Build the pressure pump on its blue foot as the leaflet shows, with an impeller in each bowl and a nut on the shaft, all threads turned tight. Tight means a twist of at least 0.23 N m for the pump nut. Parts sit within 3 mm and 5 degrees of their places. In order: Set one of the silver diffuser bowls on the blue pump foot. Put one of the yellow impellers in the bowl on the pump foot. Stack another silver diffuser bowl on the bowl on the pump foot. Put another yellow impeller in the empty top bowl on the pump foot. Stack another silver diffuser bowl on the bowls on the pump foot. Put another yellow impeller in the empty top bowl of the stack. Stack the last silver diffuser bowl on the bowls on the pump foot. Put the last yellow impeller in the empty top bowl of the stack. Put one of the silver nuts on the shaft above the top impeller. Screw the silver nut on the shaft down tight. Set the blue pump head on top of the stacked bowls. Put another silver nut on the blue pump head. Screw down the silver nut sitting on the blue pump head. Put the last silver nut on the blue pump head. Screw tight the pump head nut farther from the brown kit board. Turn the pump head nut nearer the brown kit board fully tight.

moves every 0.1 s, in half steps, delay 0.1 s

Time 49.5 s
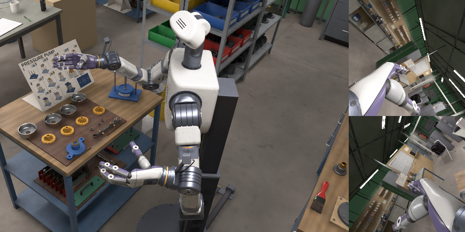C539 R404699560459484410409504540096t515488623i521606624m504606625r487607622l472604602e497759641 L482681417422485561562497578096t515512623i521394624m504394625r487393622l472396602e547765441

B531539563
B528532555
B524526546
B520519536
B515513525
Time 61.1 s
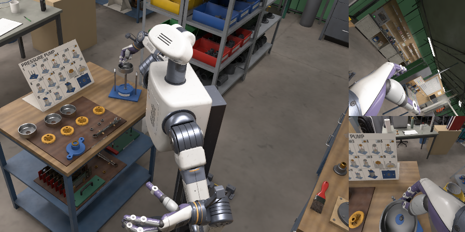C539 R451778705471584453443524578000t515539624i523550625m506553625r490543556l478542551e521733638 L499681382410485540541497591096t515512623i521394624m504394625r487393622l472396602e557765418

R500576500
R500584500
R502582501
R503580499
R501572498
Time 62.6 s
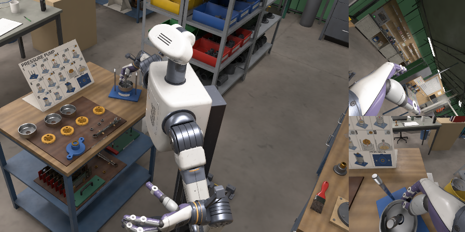C539 R451811706471583453443525578000t515539624i523550625m506553625r490543556l478542551e505741637 L499681382410485540541497591096t515512623i521394624m504394625r487393622l472396602e557765418

R500508500
R500506500498500499500
hold
hold
hold
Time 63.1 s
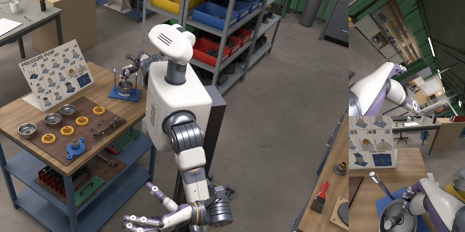C539 R451812706470583452443524578000t515539624i523550625m506552625r490543556l478542551e502740637 L499681382410485540541497591096t515512623i521394624m504394625r487393622l472396602e557765418

R501502498500500500500t503516494i498494497m500492495
Rt500501500i500499500m500500501
Rt500498500i500502500m500502500
Rt500496499i500505500m500505500
Rt500494499i501510500m500508500r500499502l500499501
Ri500510500m500509501r500497503l501497503
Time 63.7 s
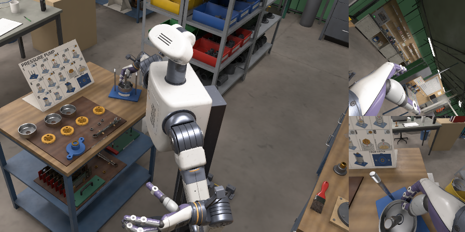C539 R451812706470583452443524578002t515536624i523552625m506554624r490543556l478542551e503740637 L499681382410484540541497591096t515512623i521394624m504394625r487393622l472396602e557765418

Rt500498501i500506500m500509502r500498506l501498505
Rr500499504
R499490502m500500501r500500503l500500502
R500472500r500500502l500500502
R501448498r500500502
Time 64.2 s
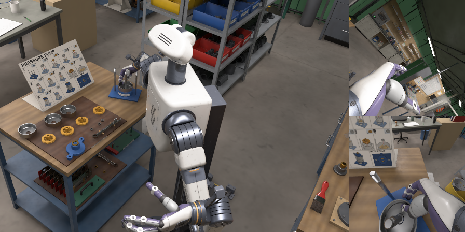C539 R451812706470583452443524578015t515532624i523561625m506564625r490540562l479539556e503740637 L499681382410485540541497591096t515512623i521394624m504394625r487393622l472396602e557765418

R503428499r500500502
R500412500r500500502l500500502
R500408500r500500502
R498406499r500500502e539468511
R498408499l501500501
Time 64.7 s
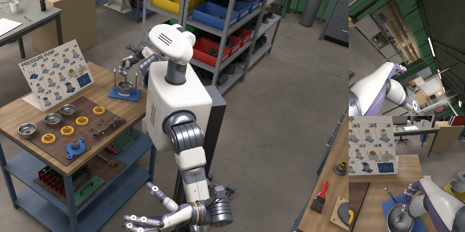C539 R451793706470583453443524578014t515532625i523561625m506561626r490540565l478539558e515738637 L499681382410484540541497591096t515512623i521394624m504394625r487393622l472396602e557765418

R498418499
R500436500
R500460500
R500482500
hold
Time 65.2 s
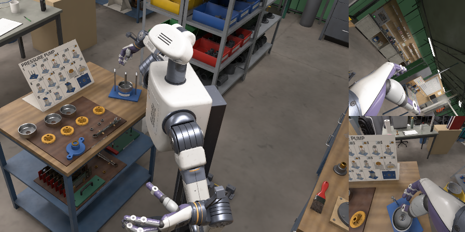C539 R451775705470583453443524578014t515532625i523561625m506561626r490540566l479539559e521732639 L499681382410484540541497591096t515512623i521394624m504394625r487393622l472396602e557765419

hold
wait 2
Rt500496501i500506502m500496497
Rt500482502i499521503m499486485
Rt500467501i496534501m499480466
Rt500465499i492534498m500486456
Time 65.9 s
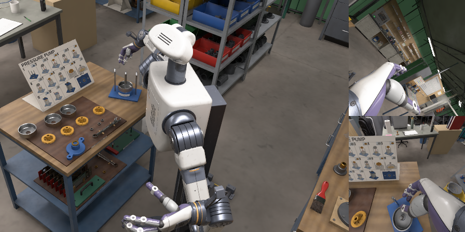C539 R451774706470583452443524578019t515528626i523568627m506556621r490540566l479539559e521731639 L499681382410485540541497591096t515512623i521394624m504394625r487393622l472396602e557765419

Rt500471496i493526495m501496465
hold
Rm501502494
Ri499503499
Rm500500499
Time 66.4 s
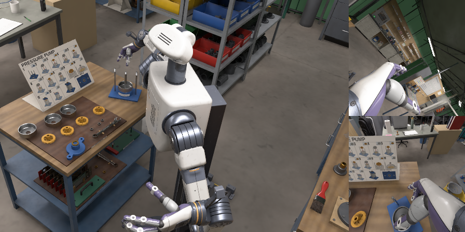C539 R451774706470583452443524578069t515489623i516602625m506543575r490540566l479539559e521731639 L499681382410485540541497591096t515512623i521394624m504394625r487393622l472396602e557765419

hold
hold
hold
R491500476502510501500t500517502i500490502
R479500449504522501500t500518502i500488502
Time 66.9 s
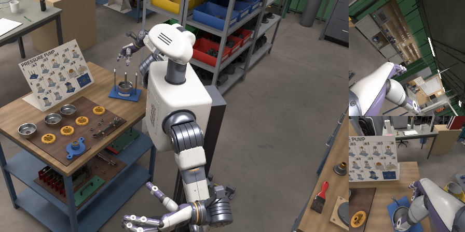C539 R451774705470583453443524578071t515488623i515605624m506544574r490540566l479539559e521731639 L499681382410485540541497591096t515512623i521394624m504394625r487393622l472396602e557765419

R471500421506534502500t500516501i500487501
R464498404507540504500t500511500i500490500
R461500396508544507500t500512500i500490500
R457500395508544507500t500508500i500490500
R456502397506544506500t500505500i500490500
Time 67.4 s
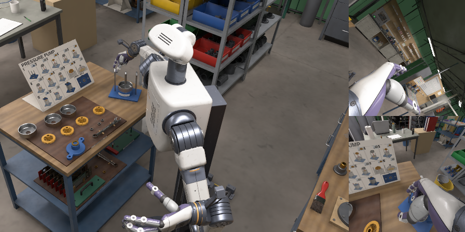C539 R442775684455584471471517594037t515512625i515586626m506544574r490540566l479539559e536741626 L499681382410484540541497591096t515512623i521394624m504394625r487393622l472396602e557765419

R458508398507544504500t500502500i500497500
R459520400507546504500t500498500
R461534407508548503500t501507499i501492499m500500499r500500499
R465554415508548501500t500501500i500497500m500500501r500500501
R468568424508546501500t501510499i501490499m500500499r500500499l500500499e443568424
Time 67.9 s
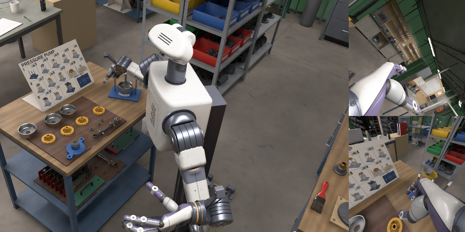C539 R432780660445584497511510599028t515517624i515576625m506544574r490540566l479539559e532758610 L499681382410485540541497591096t515512623i521394624m504394625r487393622l472396602e557765419

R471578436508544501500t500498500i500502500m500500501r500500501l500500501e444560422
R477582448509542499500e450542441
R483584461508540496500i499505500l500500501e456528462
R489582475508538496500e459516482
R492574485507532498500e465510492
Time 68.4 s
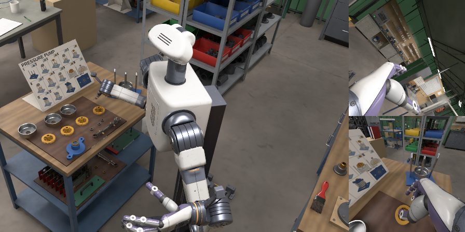C539 R426800647450583524547503588028t515517624i515577625m506543575r490540567l479539560e519772594 L499681382410485540541497591096t515512623i521394624m504394625r487393622l472396602e557765418

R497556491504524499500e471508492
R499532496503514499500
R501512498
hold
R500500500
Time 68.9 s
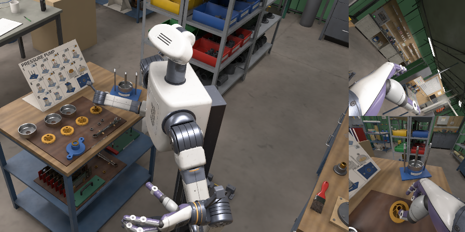C539 R425810645455583534560499580029t515517624i515577625m506543575r490540567l479539560e513774592 L499681382410485540541497591096t515512623i521394624m504394625r487393622l472396602e557765419

hold
hold
R488500498500514500500
R476500496499534502500
R466500495499546502500
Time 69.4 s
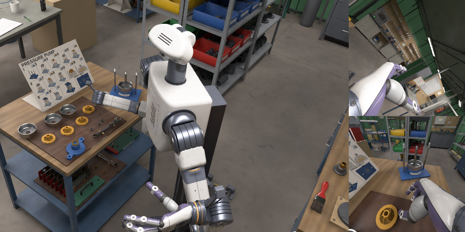C539 R424810645457583536565500576029t515517624i515577625m506543575r490540567l479539560e511774591 L499681382410484540541498591096t515512623i521394624m504394625r487393622l472396602e557765419

R463500496500548500500e396506476
R463500498500546500500
R466500499502544501500
R479500499500530500500e432494475
Re470496484
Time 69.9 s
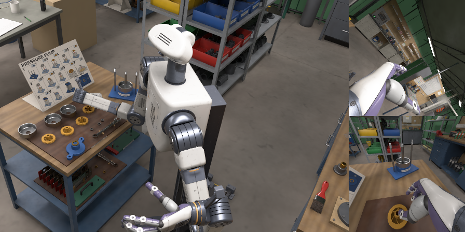C539 R415810645474582551589500545029t515517624i515577625m506543575r490540567l479539560e485775585 L499681382410485540541497591096t515512623i521394624m504394625r487393622l472396602e557765418

R501500498500502500500
hold
hold
R500500500
hold
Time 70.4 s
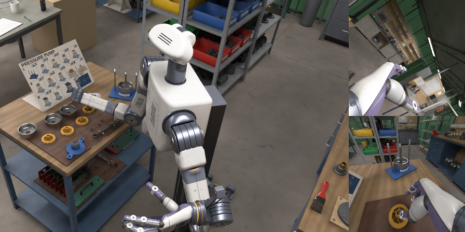C539 R415810645475582551590501543029t515517624i515577625m506543575r490540567l479539560e481775583 L499681382410484540541497591096t515512623i521394624m504394625r487393622l472396602e557765419

R487500500
R475500500500498500500
R468500500502496501500
R470500501
R478500501
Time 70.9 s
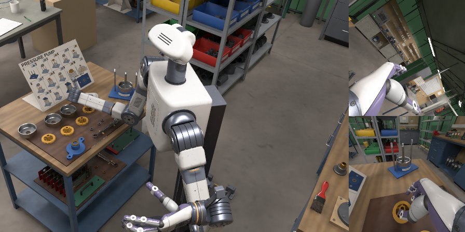C539 R411810645475582551590500544029t515517624i515577625m506543575r490540567l479539560e478774583 L499681382410485540541497591096t515512623i521394624m504394625r487393622l472396602e557765419

hold
hold
hold
R503516499t500505500i500495500
R503532499501500498500
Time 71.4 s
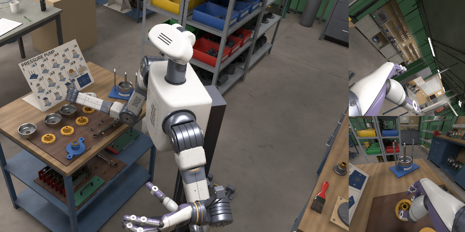C539 R409810645474582551590500544029t515517624i515577625m506543575r490540567l479539560e476773583 L499681382410485540541497591096t515512623i521394624m504394625r487393622l472396602e557765419

R501542498t500505500
R500542500t500504500i500495500
R501536498t500503500
R500526500t500503500i500495500
R500514500t500503500i500495500
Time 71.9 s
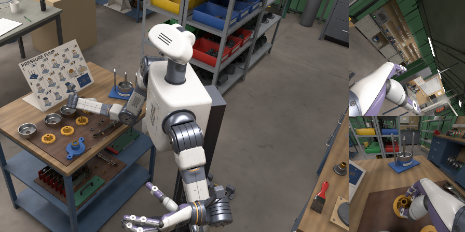C539 R409820645475582552590499544019t515523624i515570625m506543575r490540567l479539560e475773582 L499681382410485540541497591096t515512623i521394624m504394625r487393622l472396602e557765419

Rt500504500i500495500
Ri500495500
Rt500504500i500495500
Rt499504500i500495500
Ri500495500
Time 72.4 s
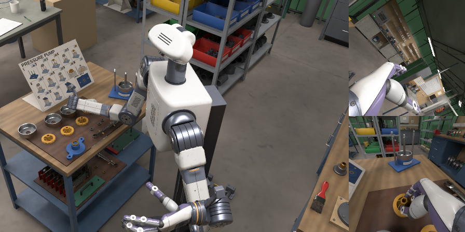C539 R409821645475582551590499544011t515528624i515563625m506543575r490540567l479539560e475773582 L499681382410485540541497591096t515512623i521394624m504394625r487393622l472396602e557765419

Rt500504500i501495500
Rt500503499i500496499m500500499r500500499
Rt501509497i501491496m500500497r500500497l500500498
R500488500t501515495i502485494l501500497
R498466499t502517495i503484494m500500497r500500497
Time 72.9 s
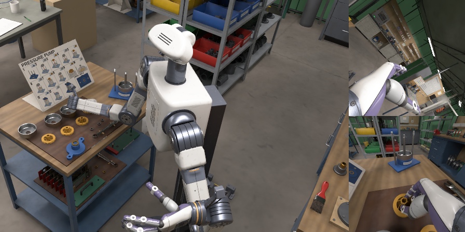C539 R409821645475582551590499544007t515530624i516560625m506544573r490540565l479539559e475773582 L499681382410485540541497591096t515512623i521394624m504394625r487393622l472396602e557765419

R500440500m500500497r500500497l501501497
R502422501m500500497r500500497
R506410508502504501500m500500497r500500497l500500498e497500497
R515406518502508501500m500500497r500500497l500500498e484498484
R525408527500514500500e477496486
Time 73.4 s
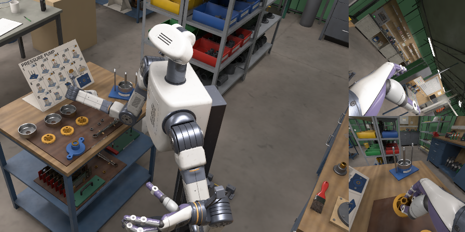C539 R410803646475582552590500543006t515531624i516560625m506544569r490540561l479540555e476774582 L499681382410484540541497591096t515512623i521394624m504394625r487393622l472396602e557765419

R534410537500518500500m500500497r500501497l500501498e470492490
R539410542501522498500e456488486
R540410545501522498500m500500497l500501498e449482487
R542412545503522499500m500500497r499501498e444478490
R545416549502524501500e438470490
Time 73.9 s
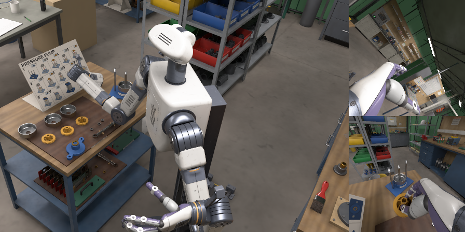C539 R419780656484582555596500528006t515531624i516560625m506544565r490541557l479541552e467771578 L499681382410485540541497591096t515512623i521394624m504394625r487393622l472396602e557765418

R553430556502524501500e434466489
R560450566501524498500e438464496
R568472573501524498500t503516495m500501500r500502499l500501499e447464508
R572490576503524499500e469474530
R573502579503522499500
